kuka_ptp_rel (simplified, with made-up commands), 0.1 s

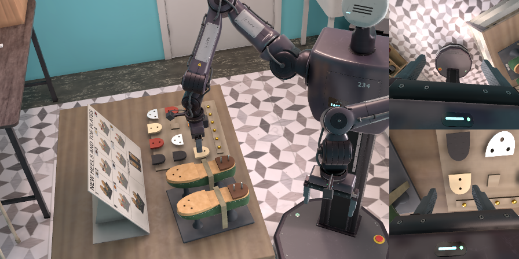R joints 24 126 -62 124 -47 12 -23, 232 -509 910, 0 0 -100, -82 -57 0, 69. L joints 130 9 -118 83 -75 42 160, 511 34 1108, 0 0 -100, 0 -100 0, 110. Torso joints 730. Base. Camera 1447 171 2241, -64 -36 -67, -43 90 -8

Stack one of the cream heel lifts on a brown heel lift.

R: PTP_REL {A1 -0.36, A2 -0.88, A3 -1.11, A4 -0.66, A5 0.98, A6 -0.94, A7 -0.08}
